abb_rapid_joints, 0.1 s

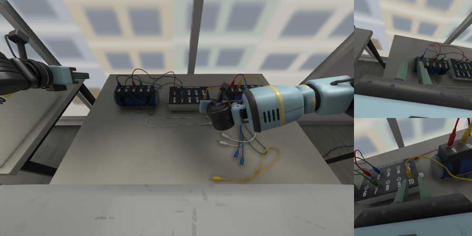R joints 122 32 -122 115 18 -75 -66, 591 -155 891, 86 -6 -52, -6 -100 1, 26. L joints 145 76 -117 125 52 -50 -121, 563 350 1046, 81 -8 -58, -9 -100 0, 25. Torso joints 407. Base. Head 0 54. Camera 186 0 1303, 59 0 -81, 0 -100 0
T_ROB_R: MoveAbsJ [121.5,32.0,-122.3,115.5,17.7,-74.6,-66.1], vmax, fine, tool0;
T_ROB_R: g_MoveTo 25.6;
T_ROB_L: MoveAbsJ [145.1,76.2,-116.6,124.5,52.0,-50.2,-121.0], vmax, fine, tool0;
T_ROB_L: g_MoveTo 24.5;
Set_torso [407.5];
Set_base [0.0,0.0,0.0];
Set_head [0.0,54.1];

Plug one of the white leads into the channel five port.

T_ROB_R: MoveAbsJ [121.9,31.1,-118.3,118.4,31.0,-85.3,-62.9], vmax, fine, tool0;
T_ROB_R: g_MoveTo 25.5;
T_ROB_L: MoveAbsJ [145.0,76.1,-116.7,124.4,51.9,-50.1,-120.9], vmax, fine, tool0;
Set_base [0.0,-0.1,0.0];
